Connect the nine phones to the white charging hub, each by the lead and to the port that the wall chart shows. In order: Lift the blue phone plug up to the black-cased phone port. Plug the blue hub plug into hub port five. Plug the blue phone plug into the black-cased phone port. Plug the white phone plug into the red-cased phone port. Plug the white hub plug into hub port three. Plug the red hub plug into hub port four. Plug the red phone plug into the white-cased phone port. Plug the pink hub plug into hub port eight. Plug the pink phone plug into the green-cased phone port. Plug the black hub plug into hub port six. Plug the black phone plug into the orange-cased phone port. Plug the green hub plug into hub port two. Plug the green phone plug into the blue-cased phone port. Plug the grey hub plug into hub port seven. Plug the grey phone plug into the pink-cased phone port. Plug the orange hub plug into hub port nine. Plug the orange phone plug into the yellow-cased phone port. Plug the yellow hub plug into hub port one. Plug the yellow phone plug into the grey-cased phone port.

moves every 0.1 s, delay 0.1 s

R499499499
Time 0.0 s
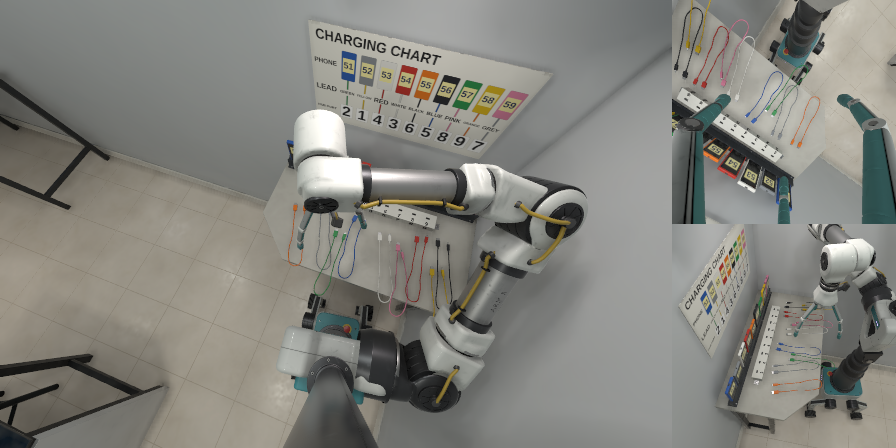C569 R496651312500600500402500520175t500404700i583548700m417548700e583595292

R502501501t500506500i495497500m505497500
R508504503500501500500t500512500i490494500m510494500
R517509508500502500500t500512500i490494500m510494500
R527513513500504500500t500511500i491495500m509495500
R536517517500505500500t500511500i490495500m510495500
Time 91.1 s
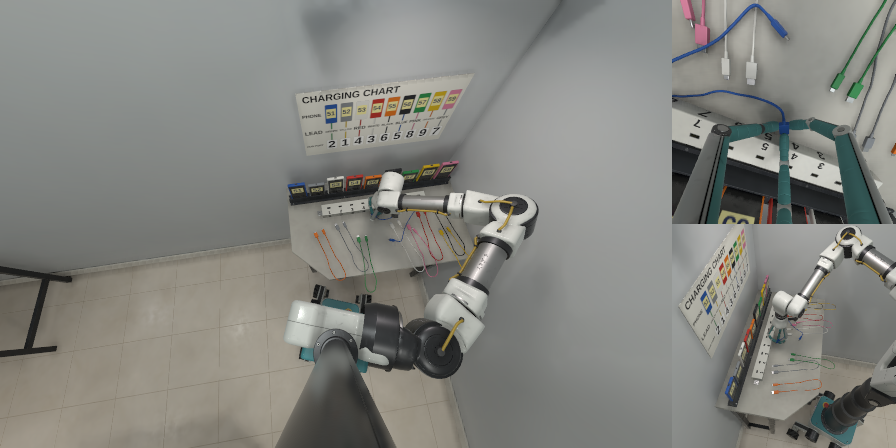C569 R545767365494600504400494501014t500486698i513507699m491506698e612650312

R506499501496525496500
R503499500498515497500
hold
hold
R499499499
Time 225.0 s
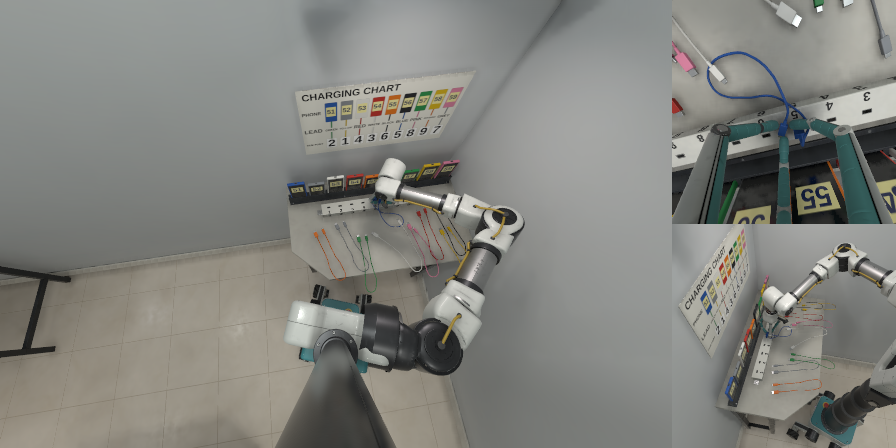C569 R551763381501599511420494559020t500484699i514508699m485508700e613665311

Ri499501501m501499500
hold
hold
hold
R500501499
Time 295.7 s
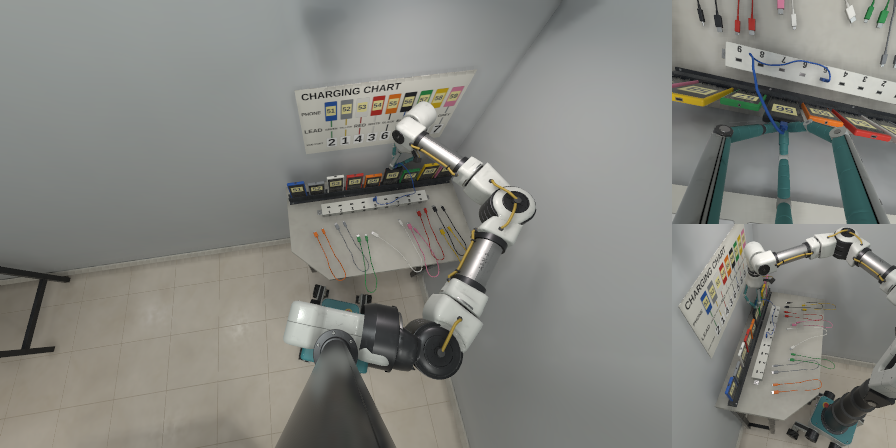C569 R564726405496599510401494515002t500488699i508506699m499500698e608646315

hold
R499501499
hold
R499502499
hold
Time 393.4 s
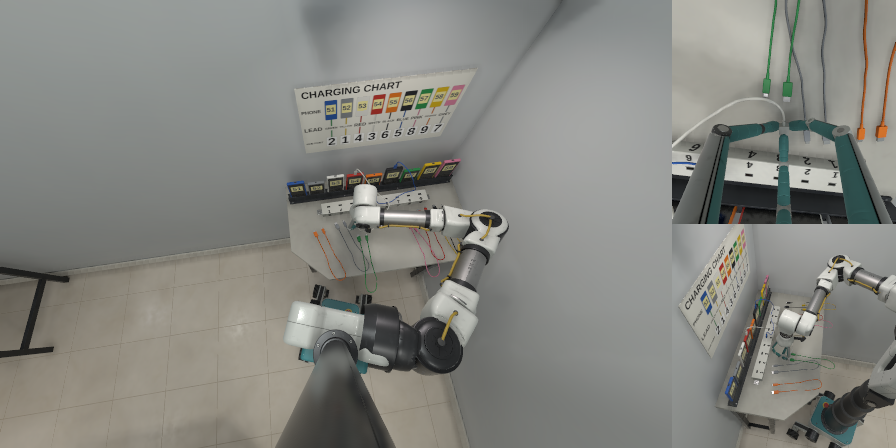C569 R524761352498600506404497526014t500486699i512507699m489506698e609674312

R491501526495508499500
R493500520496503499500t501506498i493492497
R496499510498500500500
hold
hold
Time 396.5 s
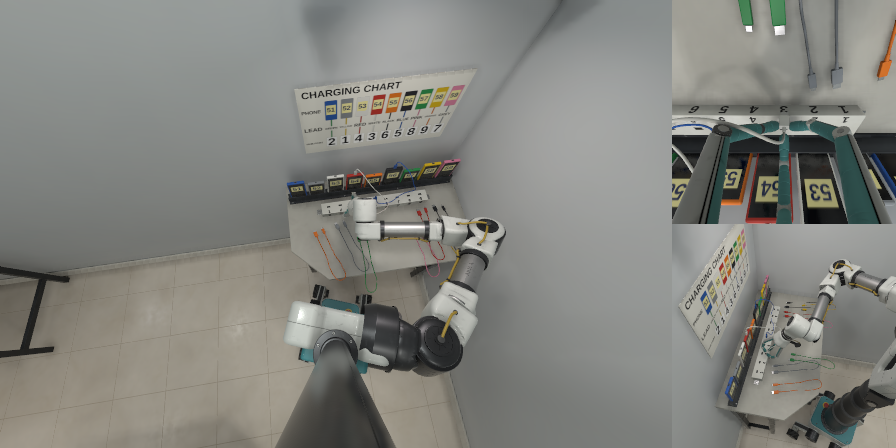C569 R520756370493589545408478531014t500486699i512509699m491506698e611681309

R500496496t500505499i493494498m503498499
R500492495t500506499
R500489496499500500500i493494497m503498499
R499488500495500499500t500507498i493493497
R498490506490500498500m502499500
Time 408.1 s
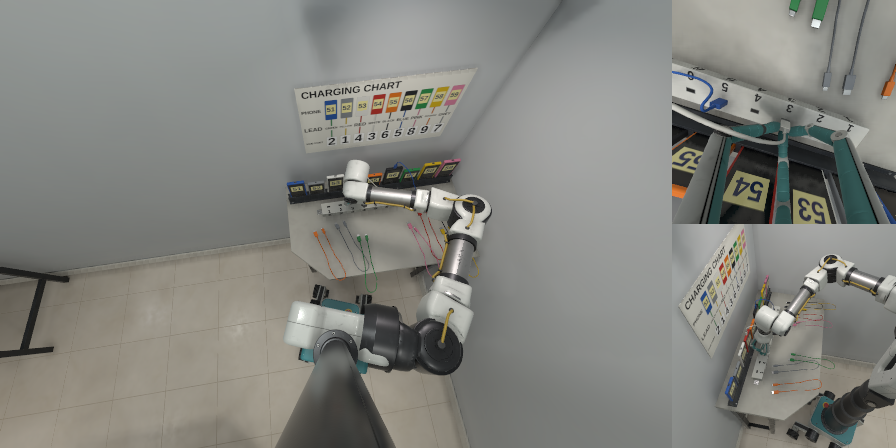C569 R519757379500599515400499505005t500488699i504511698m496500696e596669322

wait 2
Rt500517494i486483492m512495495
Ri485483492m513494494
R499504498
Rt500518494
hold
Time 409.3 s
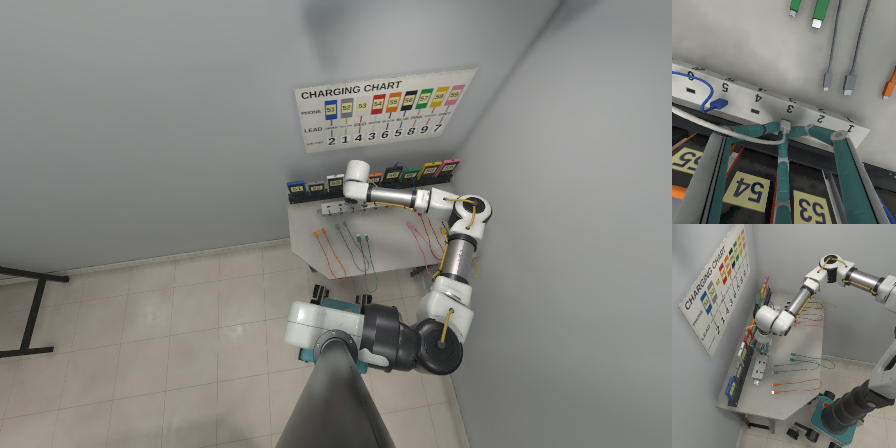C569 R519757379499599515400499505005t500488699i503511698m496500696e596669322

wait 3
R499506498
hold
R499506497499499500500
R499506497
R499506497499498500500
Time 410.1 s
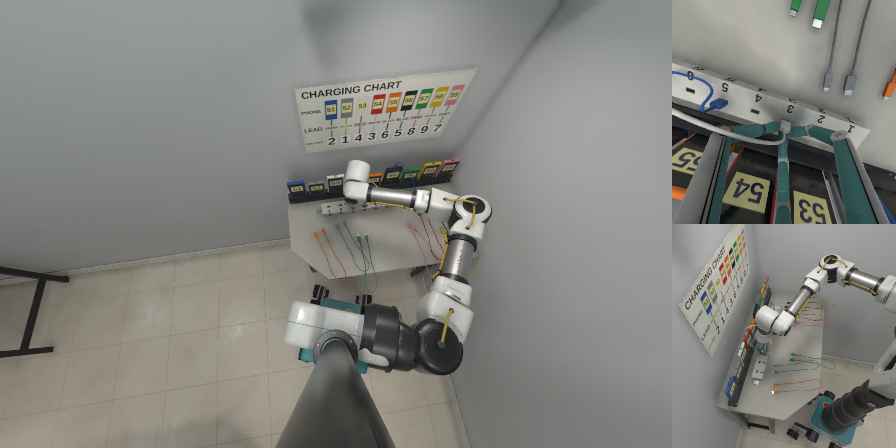C569 R519757379499599515400499504005t500488699i503511697m496500696e597669322

R499507497i486481492m513495495
hold
hold
R499507498
hold
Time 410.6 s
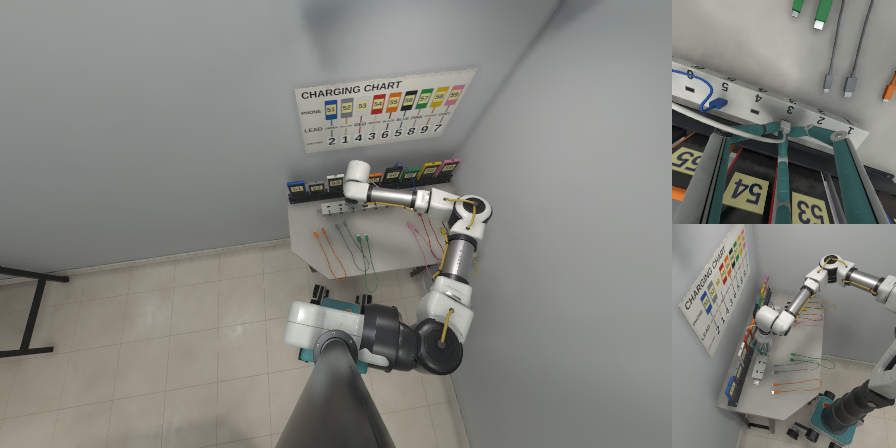C569 R519757379499599515400499503005t500488699i502511697m497500696e597669322

hold
hold
Rt500513496i492486495m508497497
R498499499t500515495i490485494m510496496
Rt500501501i505494503m496504505
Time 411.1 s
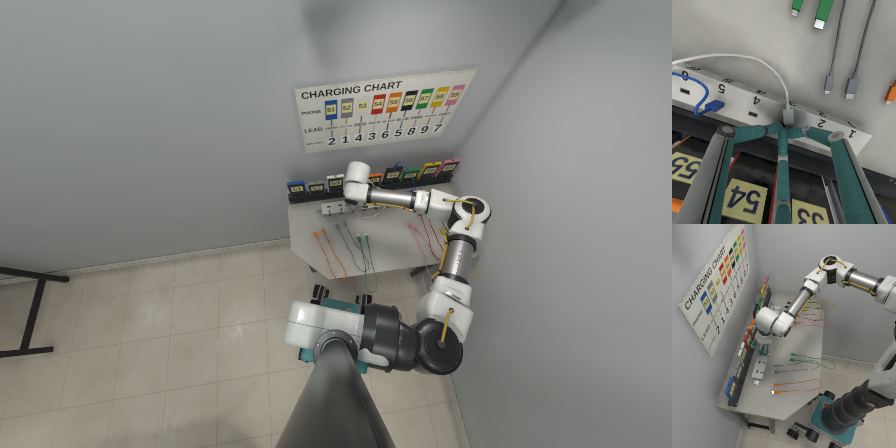C569 R519759378499599514400499503000t500492698i499508697m499499695e597670321

Rt500502501
Rt500504501i503493502m498503504
Rt500506500m501501502
Rt500503499i496497498m503499499
Rt500506497i491495496m508496497
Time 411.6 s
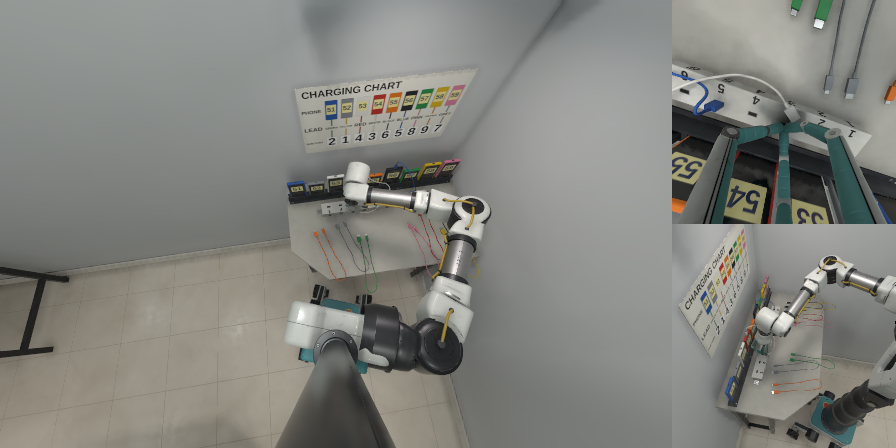C569 R519759378499599514400499503000t500493701i506504701m496502700e597670321

Rt500507498
Rt500506498
Rt500506498i492495497
hold
hold
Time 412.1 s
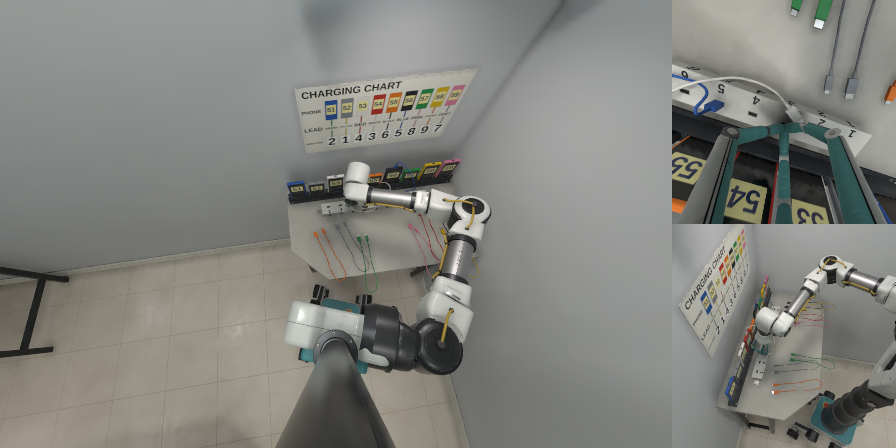C569 R519759378499599514400499503000t500494700i505503700m496502700e597670321

R499495500
R499490500t500505498i493495497m507496497
R498485499500499500500t500501499i497498498m502498498
R498484498500497501500t500493499i505503499m494503499
R497484496500494502500t500488500i511506500m488507500
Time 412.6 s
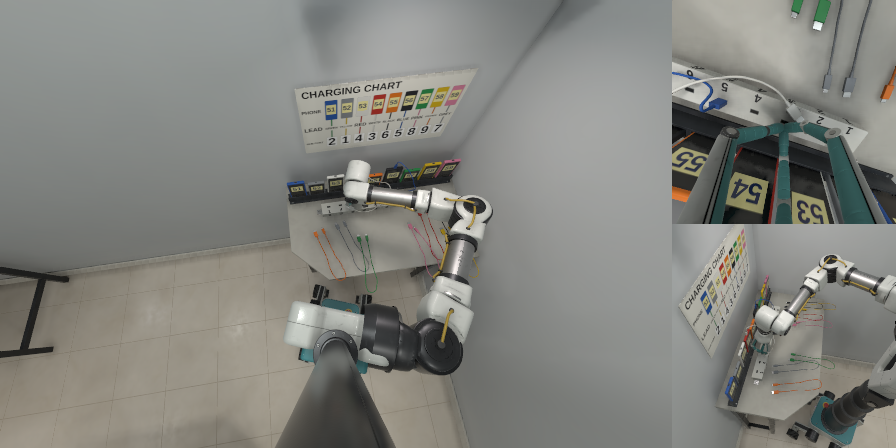C569 R519756377499599514400498502001t500492699i506503699m495502699e597668321

R496486494500492503500
R495488491500491504500i506504500
R495490491501490504500
R495491492501491504500
R496492493501492503500
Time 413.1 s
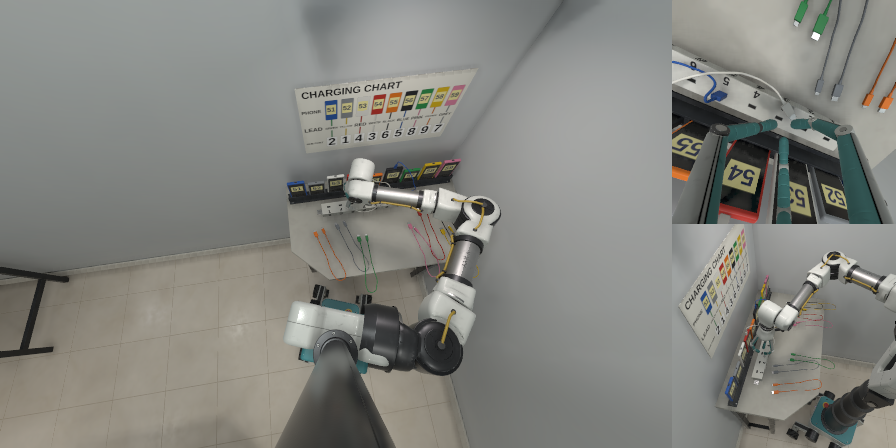C569 R517751375492599514401494490024t500482700i516509699m484509700e601667319

R497494495
hold
hold
hold
R500503498500492500500
R502508496499483500500
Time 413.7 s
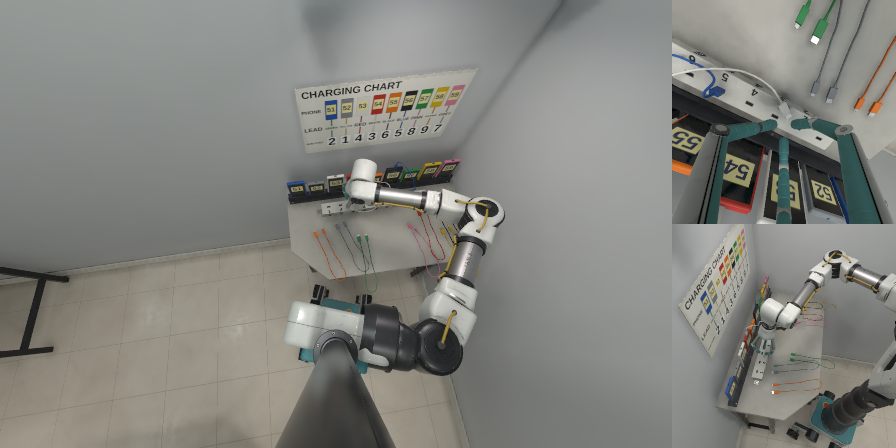C569 R516750374489598514402492484024t500482700i516509699m484509700e603666318

R504513495499476500500
R505515494499472500500
R505516494500472500500e507502495
R504516494500473500500
R503515496501482500500
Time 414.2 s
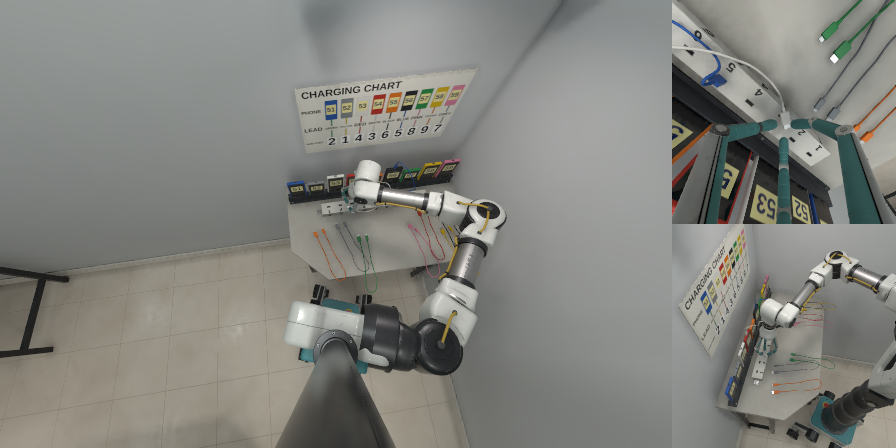C569 R518755372485599509412491454024t500482700i516509699m484509700e604668317

R500512498
R499509499500497500500
R499506499
hold
Rt500503500i498499500m503499500
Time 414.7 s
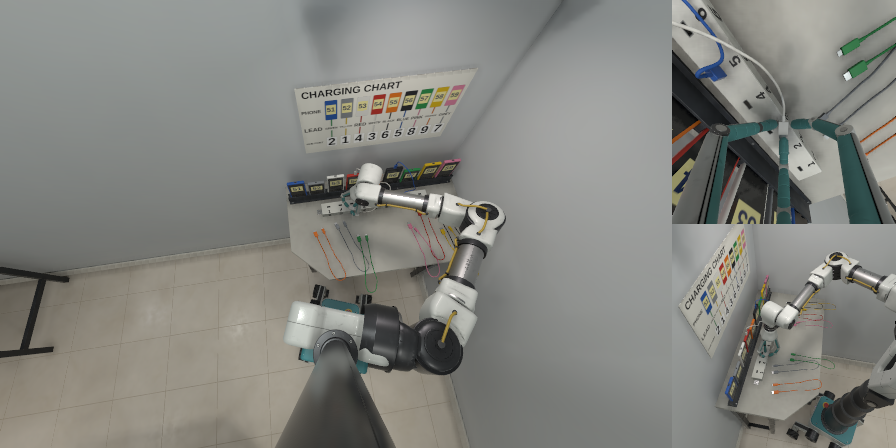C569 R519760371484598506421491440024t500482700i516509699m484509700e605669316

Rt500505500i496497500m505498500
Rt500505500m505497500
Rt500501500i499499500m502499500
Rt500504498i494497498m507496497
Rt500508497i489494496m512493495
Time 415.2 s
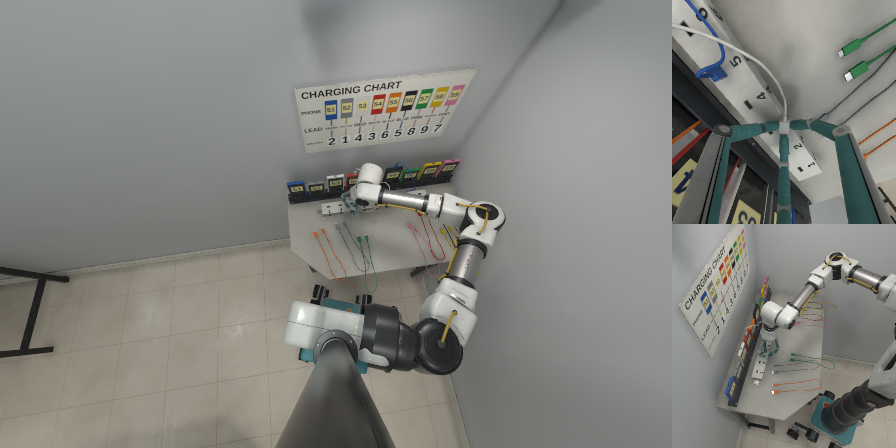C569 R519760371484598507421491439018t500485700i514508700m486508700e605669316

Rt500509497i489493496m513492495
Ri490493496
hold
R499497499
R499492498i491493496
R499483499
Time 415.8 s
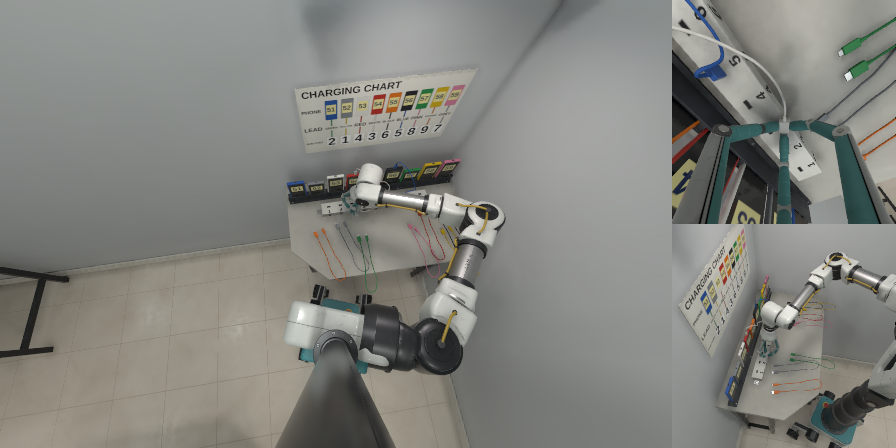C569 R519760371484598506421491440012t500487699i511508699m492505698e605669316

R499476499t500509497i490491495m501499499
R499479500
R499488499i491490495
Rt500505499i496491498m499501501
Ri497490498
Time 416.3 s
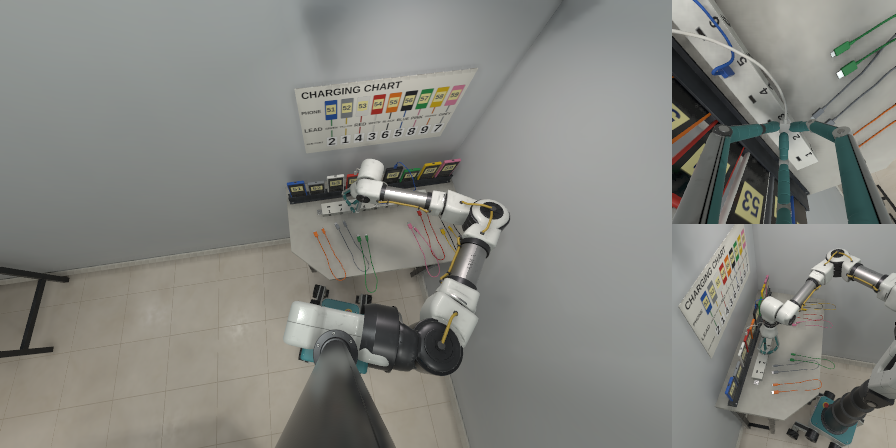C569 R519754371484598506421491440011t500487699i511508699m492504697e606666316

Rt500506498i496490497
hold
hold
hold
R500499492
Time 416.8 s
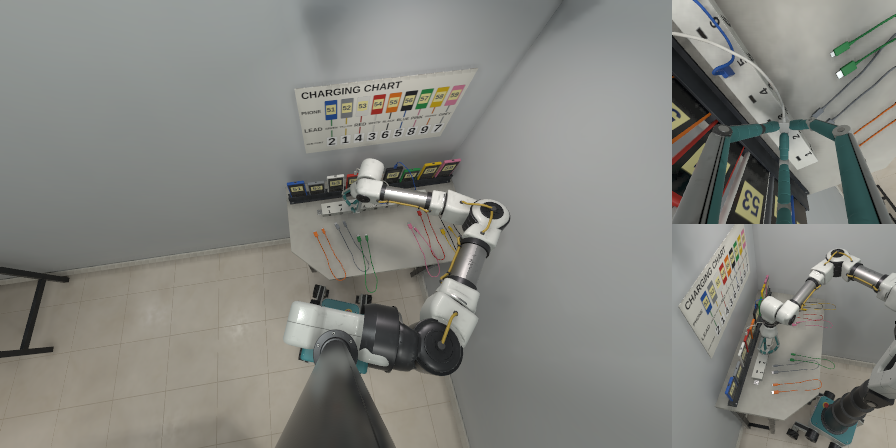C569 R519753371484599506421491440013t500487699i513507699m492505698e606666316

R501499484500501500500
R503501474499506499500
R504503469497514499500i493492496m499500500
R503506475495525497500e505503496
R501509485493534496500e498504501
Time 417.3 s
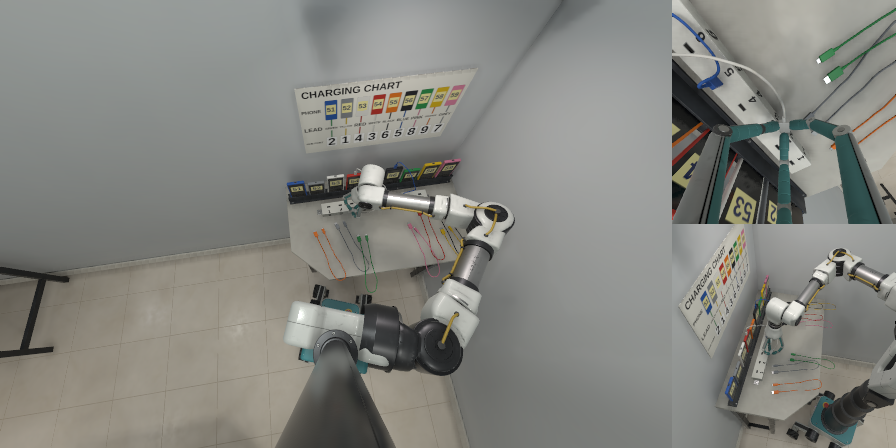C569 R520754364485599506417491445013t500487699i513507699m492505698e609667314

R499510495493541495500t501507498i492492497
R499512500493544495500t501508497i491491496m501499500
R499512502494545494500t501506498i492492497m499500501
R500511502495544494500
R499509501496536494500m499500500
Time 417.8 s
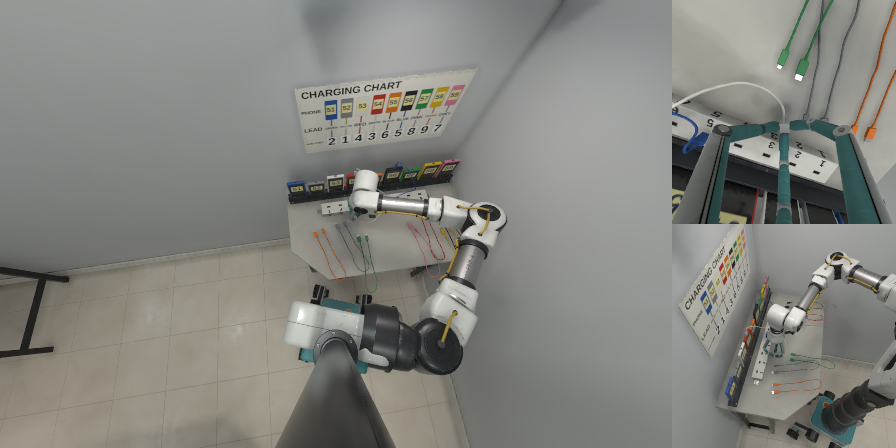C569 R521759360494600503400494500013t500487698i513508699m491505698e605670316

R499506500498525496500
R499502500499514498500
hold
hold
Rt500503499i495495498m502499499
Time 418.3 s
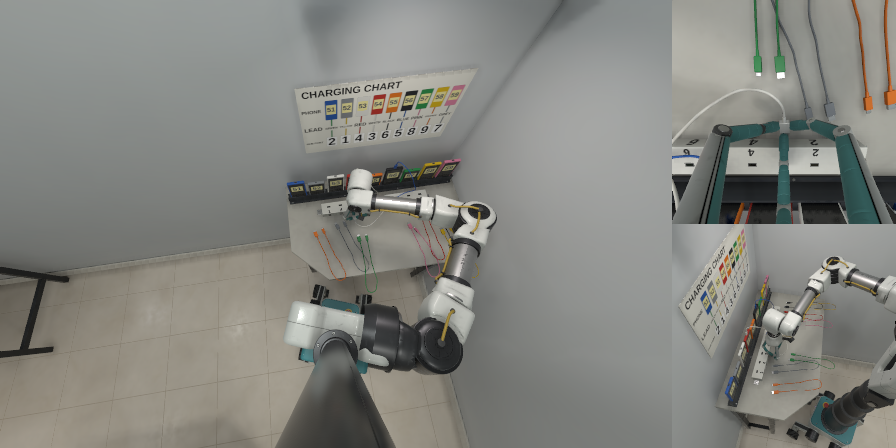C569 R522762361500600500407500537013t500487698i513508699m490505698e601673318

hold
Rm501500500
R499500501i495494498
R498500506i496495498m499501500e498497502
R498500510i496496499m501500500
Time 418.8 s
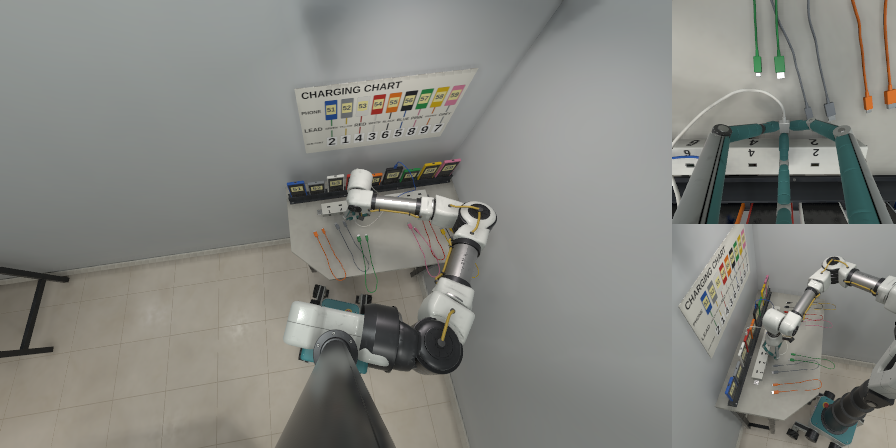C569 R522762361500600500407500536013t500486698i513508699m491505698e601673318

R498499512
R498498510501500500500i495495498
R498495508503500500500
R498493505505500500500
R498492503507500501500
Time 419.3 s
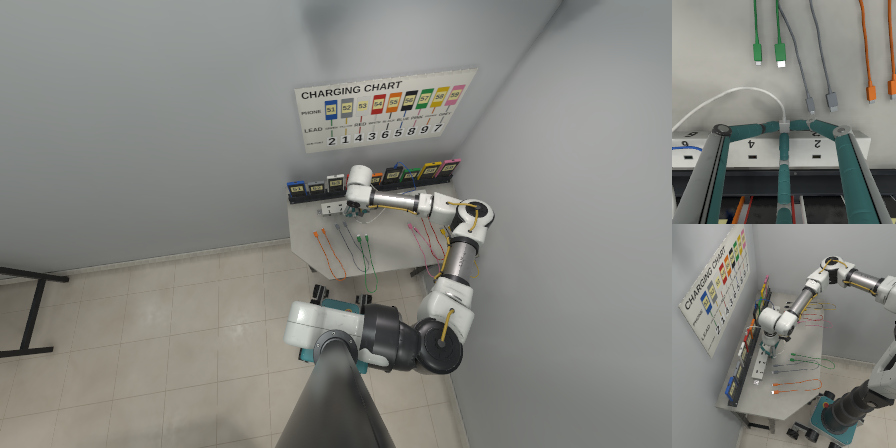C569 R521762365500600501407499536013t500486698i513508699m491505698e599672319

R498493502509500501500
R498493502511500502500
R499494502513500502500
R499494501514500502500
R499496501515500502500t500503500i496497499m500499500
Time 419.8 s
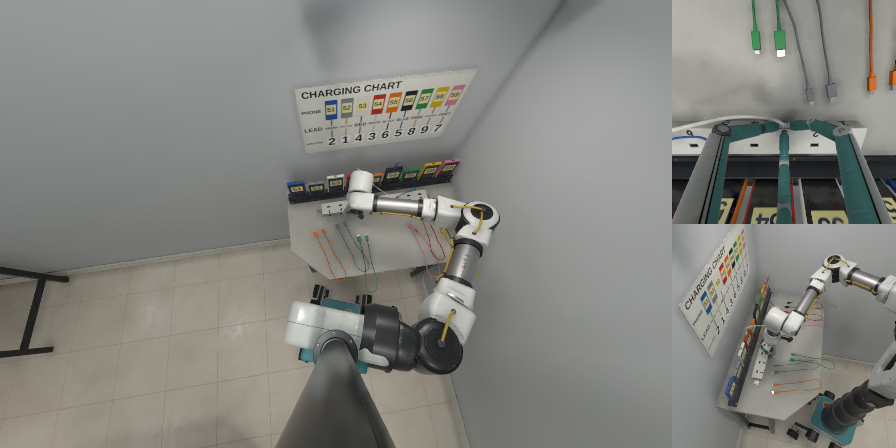C569 R521759368498599514407493536013t500486698i513508699m492505698e603672317

R499497500516500502500
R499498499517500502500
R499499497519500503500t500504499i495496499m501500500
R498499496515500503500
R499499497510500502500
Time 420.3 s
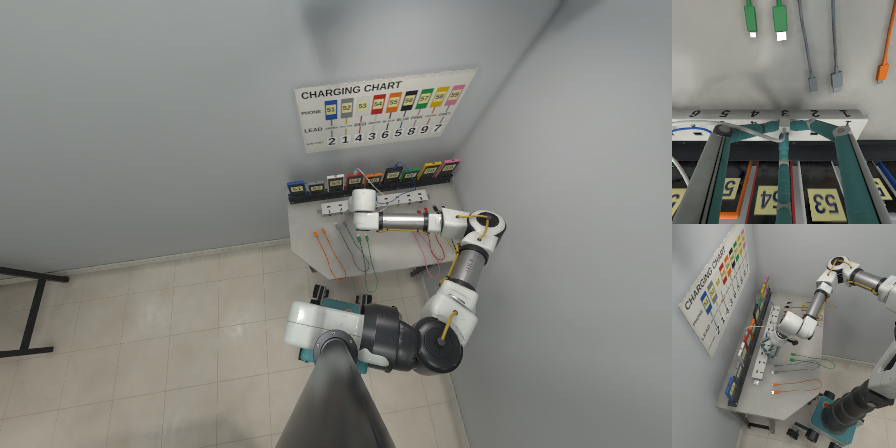C569 R521757370495593537407481533012t500486699i512508699m492504698e609677311

hold
Rt500505499m501499500
hold
hold
Ri494495498m501499500
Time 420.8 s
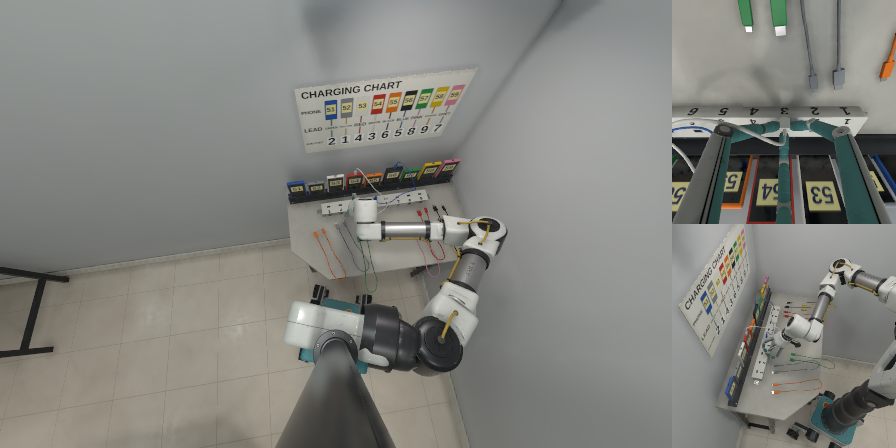C569 R521757370493589545408477531011t500487699i512509700m493504698e611679309

hold
R498499499
R499498498
R499496496t500506498i493494497m501500499e502494500
R500492495t500507498i492493497m503499499e503491500
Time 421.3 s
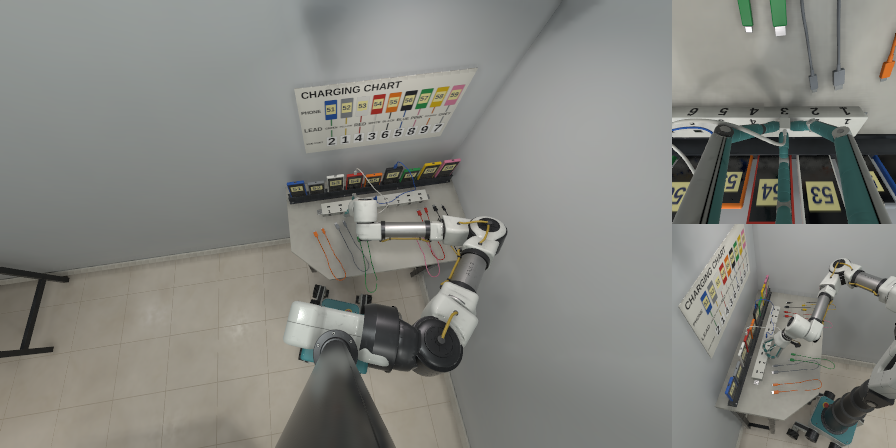C569 R520757370493589545408477531010t500487699i512509700m494503698e611679309

R499488496499500499500e503490501
R499489500494500499500i492492497
R498491506489500498500t500507498
R496494514487500498500
R495497518488500498500
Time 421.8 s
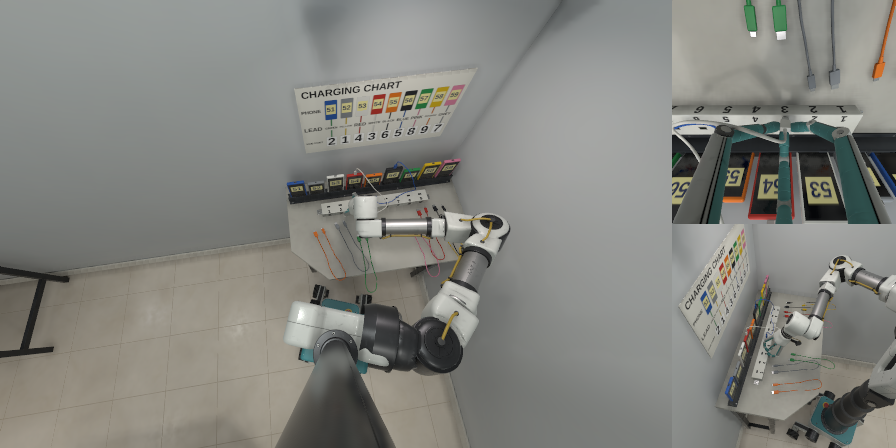C569 R521754369494591541408480532007t500488699i510510700m497502697e610675311

R494498520490500499500
R496499519492500499500
R497499517494500499500
R497499514495500499500
hold
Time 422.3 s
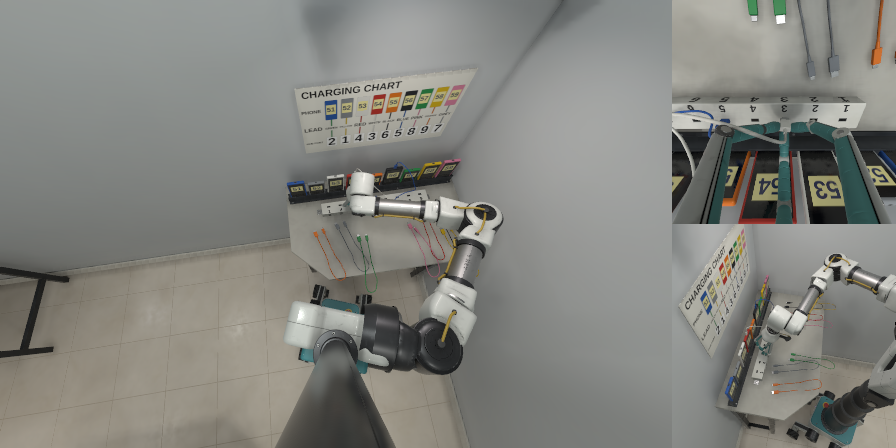C569 R520754376496596526407487535007t500488699i510510700m497502697e604670317

hold
hold
R499499499
R499500500499497499500
R499501501498494499500
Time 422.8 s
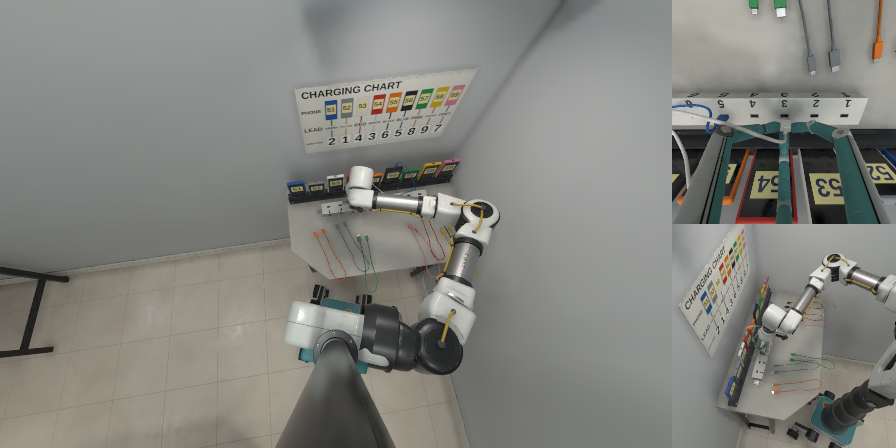C569 R519754378496597524407488535007t500488699i510510700m497502697e602670318

R499501501497492499500
R500501501497492499500
R500501500
R499502500
R499502500499499500500
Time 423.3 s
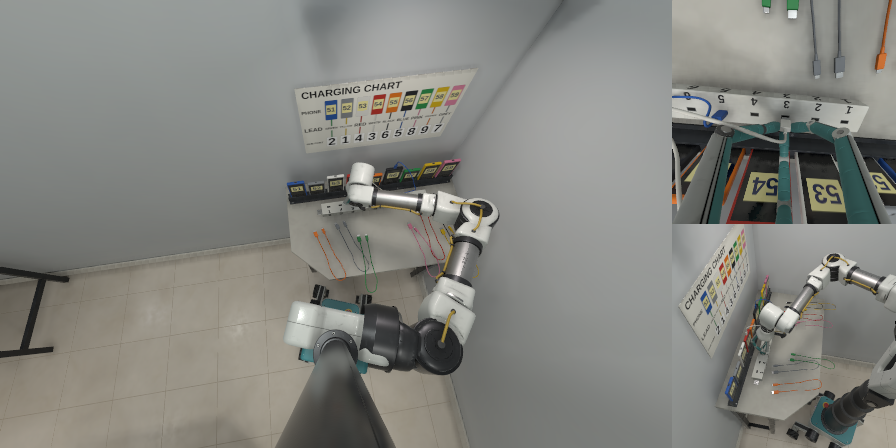C569 R520755378495598520404490526007t500488699i510510700m497502697e601669318

R499502500
hold
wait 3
R499499498
R499500498
R499500499
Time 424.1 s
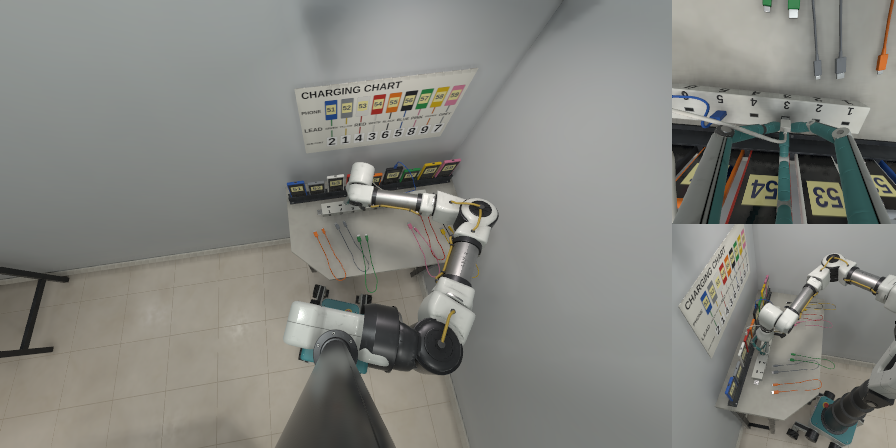C569 R519756379495598519404490526007t500488699i510510700m497502697e601670319

R499501500
R499501501
R499501500
R499501500
R499501499
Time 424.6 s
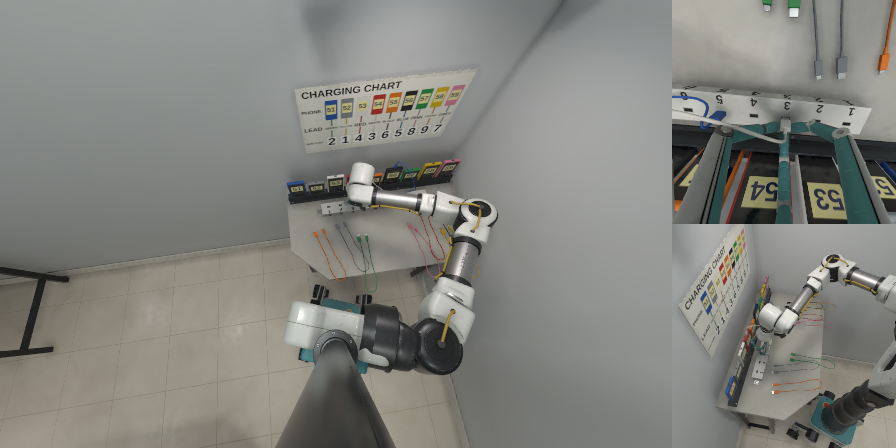C569 R520756379495598519404490526007t500488699i510510700m497502697e601670319

R498502499
hold
hold
R499500499m501499500
Rt500508498i491490496m502498499e501497500
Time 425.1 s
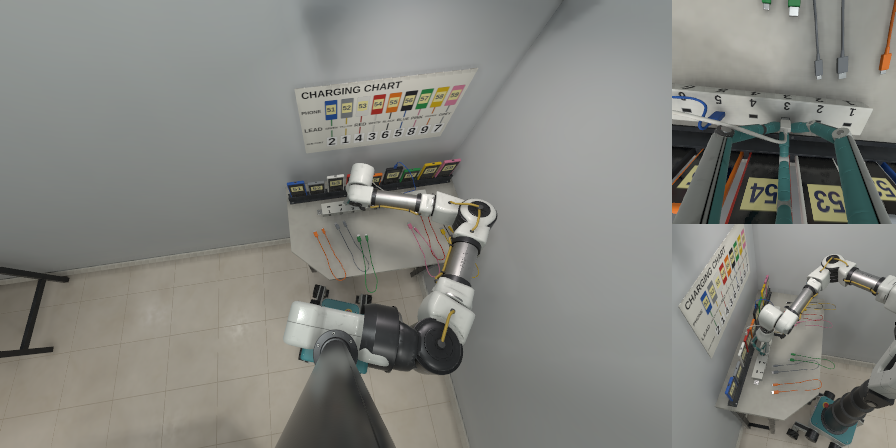C569 R519757379495598519404490526007t500488699i510510700m497502697e600670319

Rt500509497i490489495m504498498
Rt500511497i488488495m505497498
Rt500509497i490489495m503498498
Rt500510497i489489495m504498498
Rt500512496i487487494m506497497
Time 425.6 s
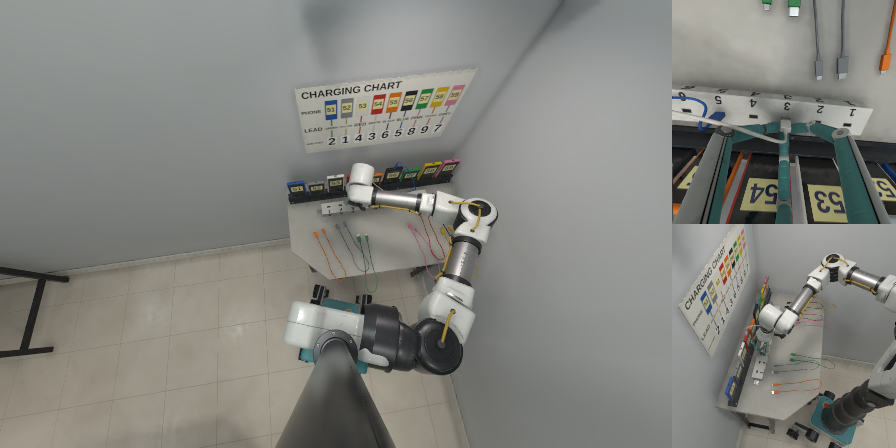C569 R520757379495598519404490526006t500489699i509511699m498501697e600669319

R498500499500499500500t500513495i485486493m508495496
Rt500514495
R498501499500498500500m508495496
R498501499
hold
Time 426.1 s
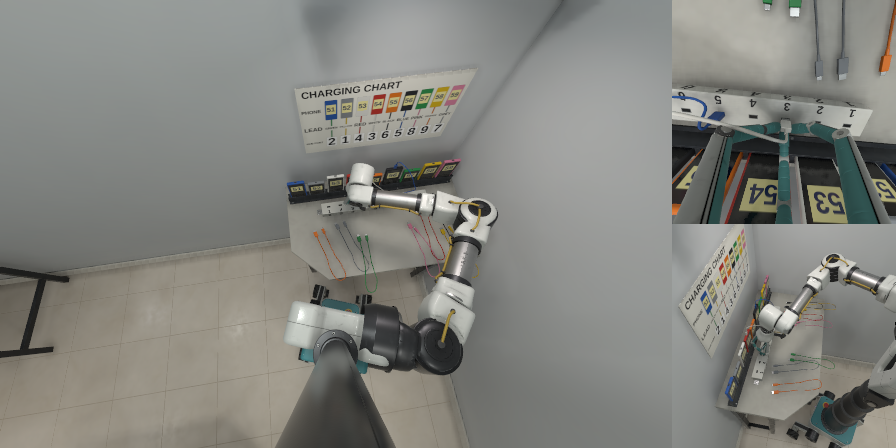C569 R519757379495598519403490524005t500489699i508511699m498501696e600669319

R498502498500499500500
R498502498500498500500
hold
R498503498500498500500
hold
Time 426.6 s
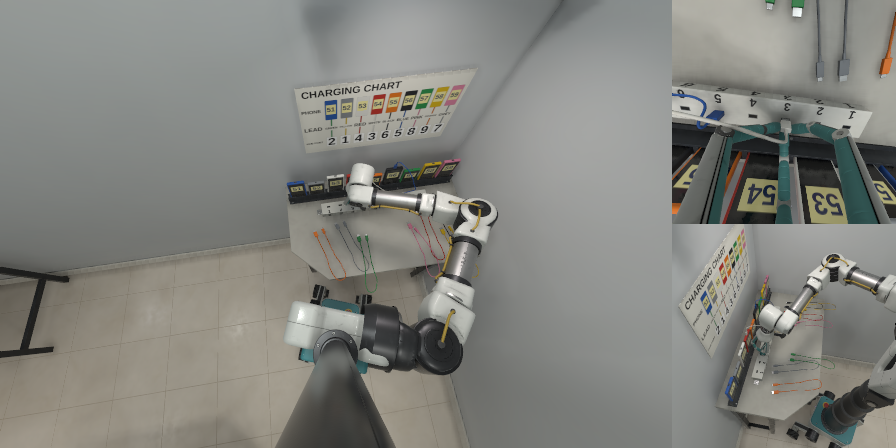C569 R519757379495598519403490522005t500489699i508511699m498501696e600670319

hold
hold
hold
R498503499500499500500
R499503498i485485493m509495496
R499503498500498500500
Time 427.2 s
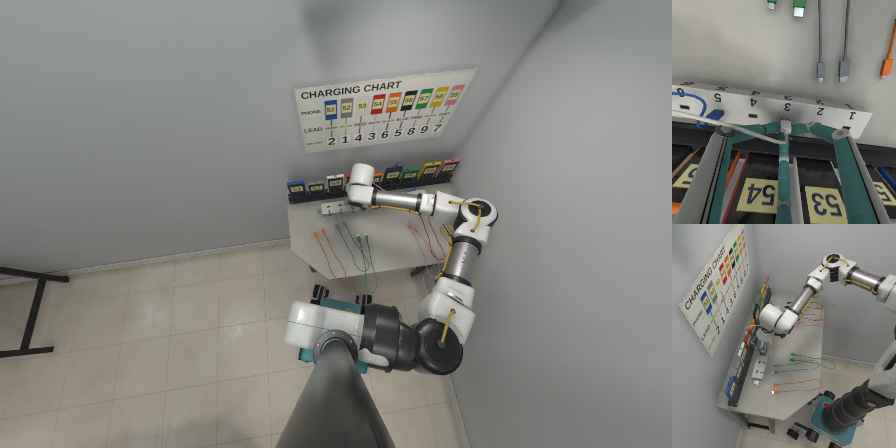C569 R519757379494598519403490521005t500489699i508511699m498501696e600670319

hold
R499504498500498500500
hold
R499504498
R499504498
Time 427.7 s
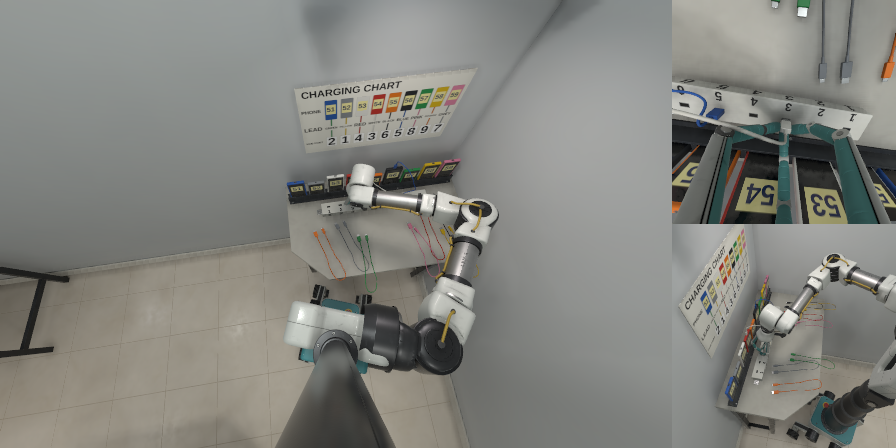C569 R519758379494598519402490519005t500489699i507511699m498501696e601670319

hold
R498504498499500500500
hold
R498504498
hold
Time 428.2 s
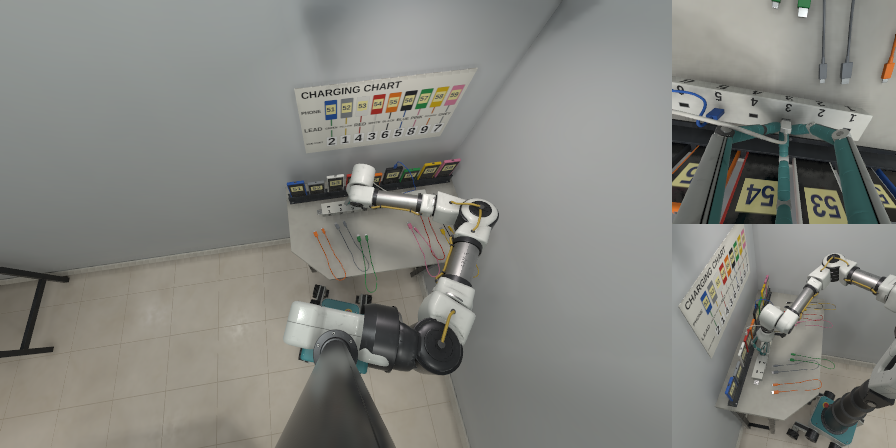C569 R519758379494598519402490518005t500489699i507511699m498501696e601670319

hold
R499502499t500515495i484484492m511494495
R499501499t500516494i483483491m512493494
R499500499
R499500499i482484491
Rt500510496i489487494m506497497
R499500499t500499499i500494498m494504501
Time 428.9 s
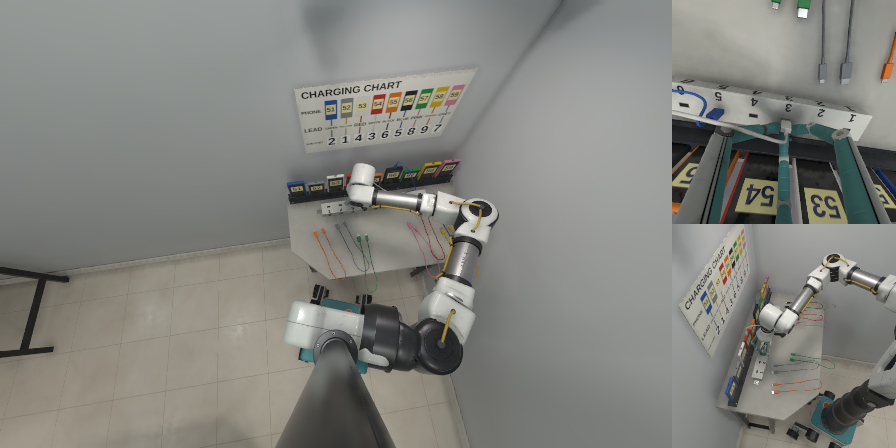C569 R519758379494598518402490518004t500489699i507511699m498501696e601670319

Rt500492501i508499501m485509504
Rt500491501i510499501m484509504
Rt500493501i510500501m490506502
Rt500498500i504500500m497502500
hold
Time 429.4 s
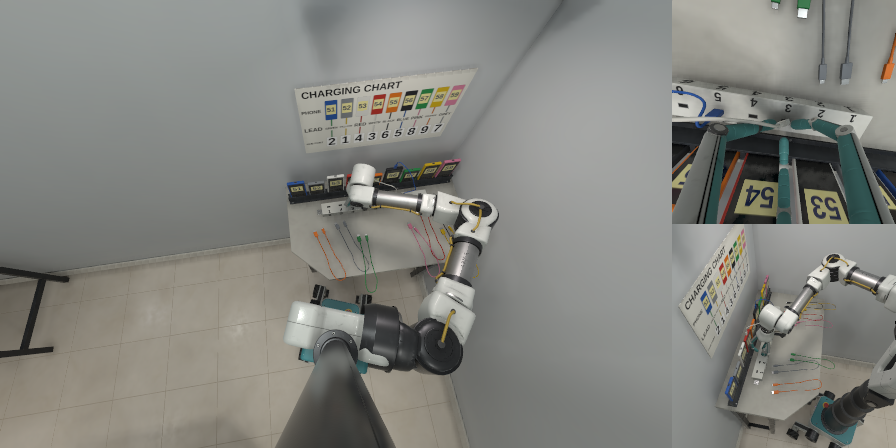C569 R520758378494598518402490518027t500480699i517510699m483510700e601670318

R499498499t500501500i499500500
R499495499
R498492498501499500500
R498489498501498500500
R498487497
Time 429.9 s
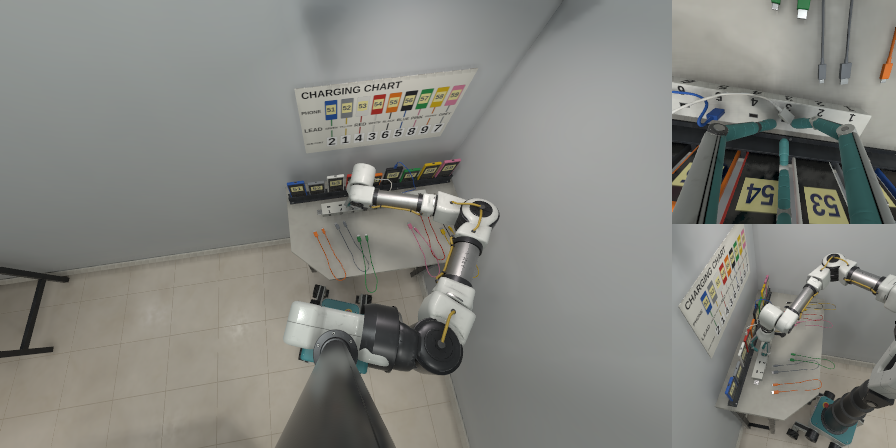C569 R519757378494598519402490518028t500480699i518510699m482510699e601669318

R498487498501498500500
R498488498
R498492498
hold
hold
